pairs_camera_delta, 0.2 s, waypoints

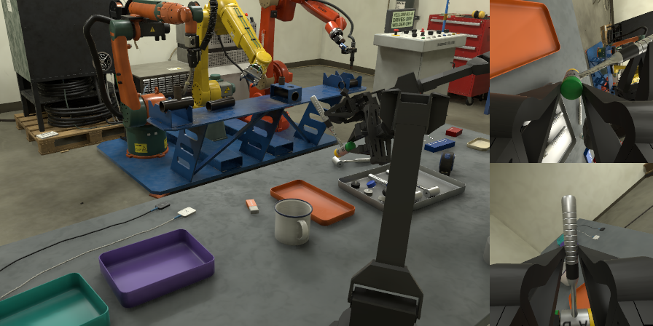R 221 -128 1225, -87 27 -40, -34 25 91, 15. L 282 -44 1186, -41 29 86, -4 -95 30, 24. Camera 582, 1 -92 -39

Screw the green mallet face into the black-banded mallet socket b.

R: position x=+0 y=+1 z=+0 rotation rx=+0.0 ry=-0.2 rz=-0.2 grip=-10 | L: position x=+1 y=+1 z=+1 rotation rx=-9.0 ry=+7.0 rz=+21.0 grip=-9
